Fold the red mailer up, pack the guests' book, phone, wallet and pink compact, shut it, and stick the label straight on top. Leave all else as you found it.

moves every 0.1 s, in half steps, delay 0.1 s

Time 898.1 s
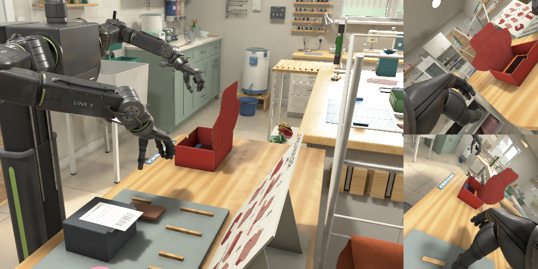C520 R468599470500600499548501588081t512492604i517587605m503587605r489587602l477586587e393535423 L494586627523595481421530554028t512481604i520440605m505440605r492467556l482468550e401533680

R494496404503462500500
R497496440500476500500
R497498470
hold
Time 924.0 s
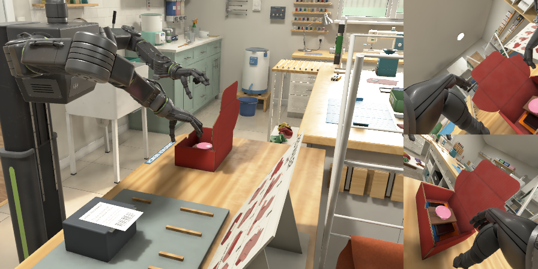C520 R487600523518597512591478534070t513498604i518581605m503580605r490581602l476581589e433529442 L498577589559571460442571540081t512509603i520412605m505412605r492467556l482468550e426537675

R440498383504458478500e333538393 L504466361471502456500e657526410
R452500407502466481500 L504470361469500457500e644556398
R472498447501482488500 L504470364469500457500e625574386
R489500482 L505478396475498466500e586568407
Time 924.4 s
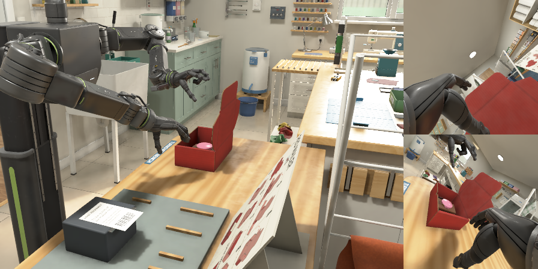C520 R478600505527595519578467553070t513498604i518581605m503580605r490581602l476581589e411534428 L499571567572548450461588528081t512509603i520412605m505412605r492467556l482468550e447540663

L505488444e542548444
hold
hold
L496498502498500499500
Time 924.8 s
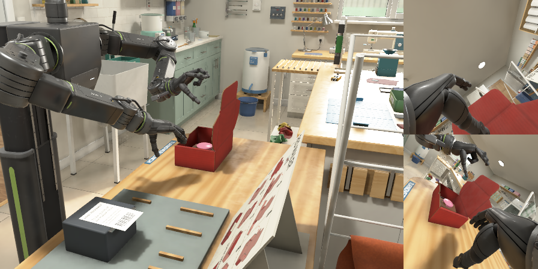C520 R477600503528594520576466555070t513498604i518581605m503580605r490581602l476581589e408534426 L501568553579531447474595518081t512509603i520412605m505412605r492467556l482468550e458549651

hold
hold
hold
hold
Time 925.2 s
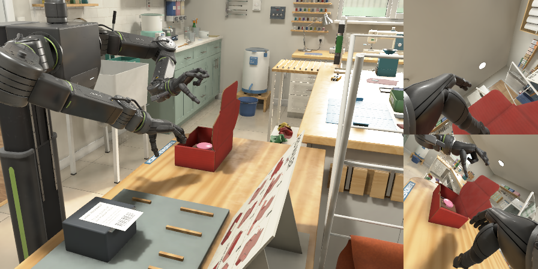C520 R477600503528594520576466555070t513498604i518581605m503580605r490581602l476581589e408534427 L500568553579531446474595517081t512509603i520412605m505412605r492467556l482468550e458549651

hold
R498498503 L498498503
R499498504 L498498503
hold
hold
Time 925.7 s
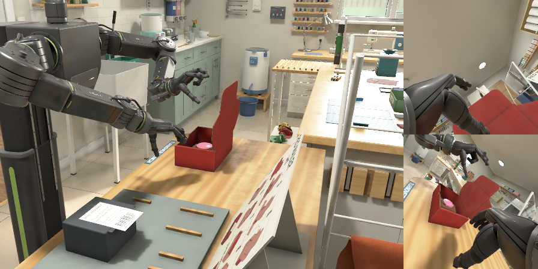C520 R477600503528594520576466555070t513498604i518581605m503580605r490581602l476581589e408534427 L500568553579531447474595517081t512509603i520412605m505412605r492467556l482468550e458549651

hold
B500501499
B499509495
B497522488
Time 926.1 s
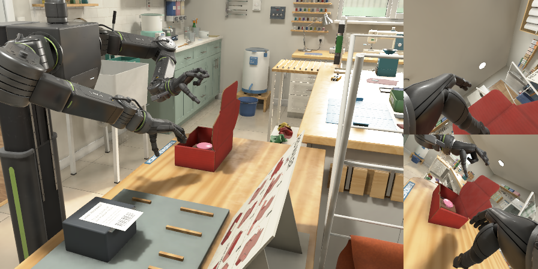C520 R477600503528594520577466554070t513498604i518581605m503580605r490581602l476581589e408534427 L500568553579531446474595517081t512509603i520412605m505412605r492467556l482468550e458549651

B496536479
B495547473
B495555469
B495558467
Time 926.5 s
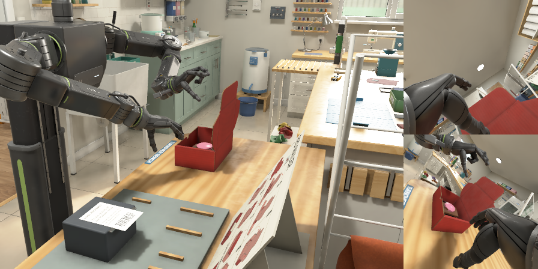C520 R474600516529594517581466548070t513498604i518581605m503580605r490581602l476581589e400534445 L501568564574531440476595519081t512509603i520412605m505412605r492467556l482468550e466549665

B495556468
B495551471
B495541476
B497529483
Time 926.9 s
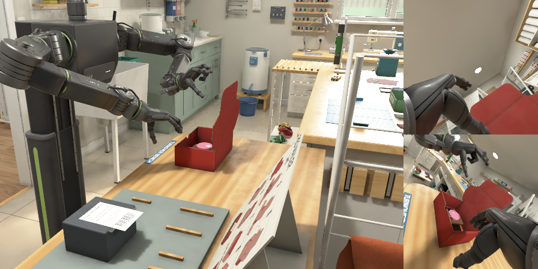C520 R473600530530594515585466541070t513498604i518581605m503580605r490581602l476581589e391534465 L504568575568531434477595521081t512509603i520412605m505412605r492467556l482468550e478549678

B498514492
hold
hold
hold
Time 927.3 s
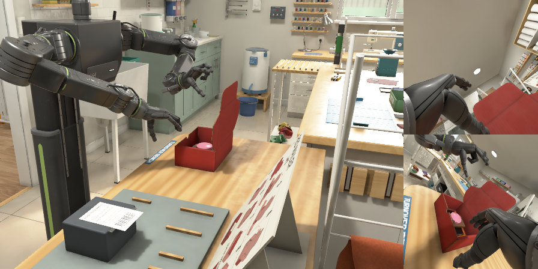C520 R472600531531594514585466540070t513498604i518581605m503580605r490581602l476581589e390535469 L504568576567531433478595521081t512509603i520412605m505412605r492467556l482468550e480549680

hold
hold
hold
hold
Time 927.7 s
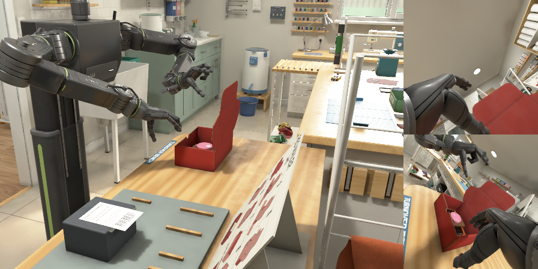C520 R472600531531594514585466540070t513498604i518581605m503580605r490581602l476581589e390534468 L504568576567531433478595521081t512509603i520412605m505412605r492467556l482468550e480549680

hold
hold
Rt500499500i500502500m500501500r500497500
Rt500496500i501505500m501504500r500479496l501490503
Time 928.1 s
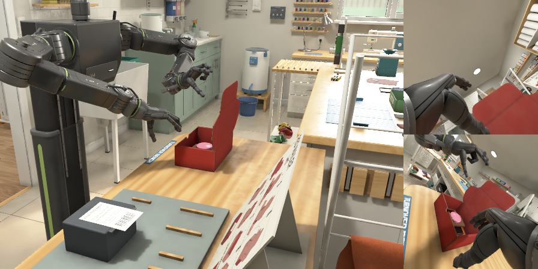C520 R472600531531594514585466540070t513498604i518581605m503581605r490581602l476581589e390534468 L504568576568531433478595521081t512509603i520412605m505412605r492467556l482468550e480549680

Rt500493499m502507500r501458480l504466499
Rt500493499i502505500m502507500r502461463l506453479
Ri501504499m501505500r501477463l505466460
Rl501487465
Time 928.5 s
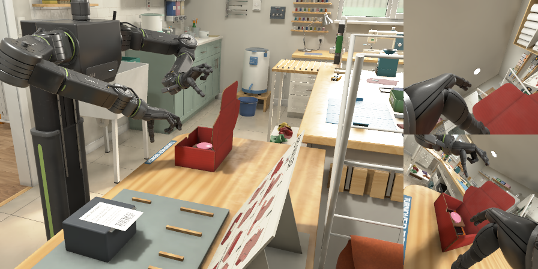C520 R472600531531594514585466540081t513490604i520588605m505588605r491536573l482537578e390534468 L504568576567531433478595521081t512509603i520412605m505412605r492467556l482468550e480549680

Rl500501482
hold
R506500499t500508501i500496500m500496500r500500496l500501498 L506498499
R524506491i500495500m500495500 L524498491
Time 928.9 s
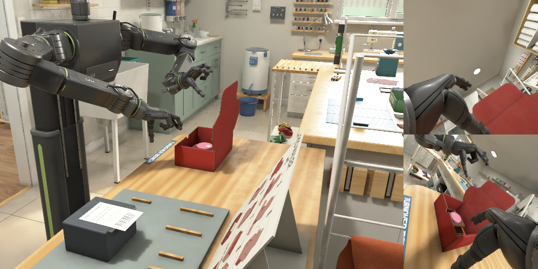C520 R472600531531594514585466540081t513492604i519586605m505588605r491533559l482533551e391534468 L504568576567531433478595521081t512509603i520412605m505412605r492467556l482468550e480549680

R544510485i500497500m500495500 L544500485
R550512483500498500500i501501499m500495500 L550500483
R544508485m500496500 L542500487
R524504491i501503498 L523498492
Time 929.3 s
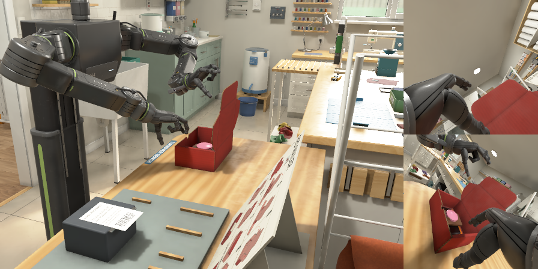C520 R480602529530594515585466540071t513498604i520580607m505582605r491533556l482533550e395534469 L512568573567531433478595521081t512509603i520412605m505412605r492467556l482468550e481549678

Rt500504501i500506499r500500499 L507496498501500498500
Rt500501500i500507498 L497496500
Ri500502499
Ri500498500
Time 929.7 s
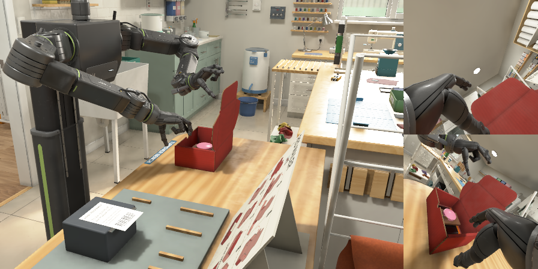C520 R482602528531594515585466540071t513499604i520585606m505581605r491533555l482533550e397534470 L514568572568531433478595522081t512509603i520412605m505412605r492467556l482468550e481549677

R500506500i500496500 L504500491e508494486
R498530499 L518502459e521498456
R497550500 L533502429e529504427
R497556498 L545506416e529510414
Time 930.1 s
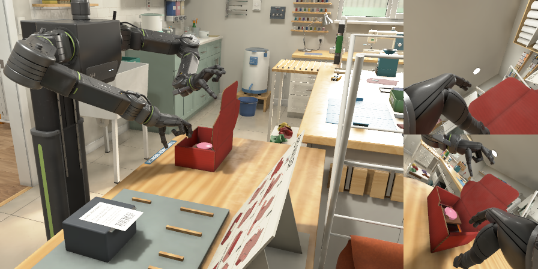C520 R482607528531594515585466541069t513498604i520580606m505581605r491533555l482533550e398538470 L517568566568531433478595522081t512509603i520412605m505412605r492467556l482468550e484549671

R498550499 L549506424e522510424
R497538500 L546508445500498500500e514508441
R498526503 L535514469e508508459
R496518502 L512526491
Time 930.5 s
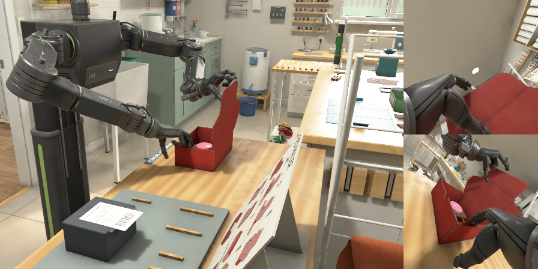C520 R482613527531594515585465541071t513498604i520581605m505583604r491533555l482533550e398544470 L525569555568531433478595522081t512509603i520412605m505412605r492467556l482468550e487550661

L489538504
Rm501495502 L472540511
Ri500497500m501494502 L464538515502500501500
R500512503i500496500m501494502 L460540517505500506500
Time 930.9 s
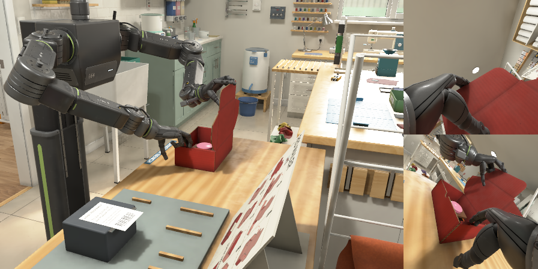C520 R481614527533593515584464540073t513499604i520583605m505584604r491533555l482533550e397546470 L522575556568530433479595521081t512509603i520404601m505411605r492467556l482468550e487553659

Rm501493502 L461546519510500510500i500512505e495508514
Ri500495500m501492502 L466548522514500515500i499518508m500507502
Ri500495501m501491502 L468552526517500518500i499524510m500512503
Rm502490502 L471554528522500521500i498529512m499517505
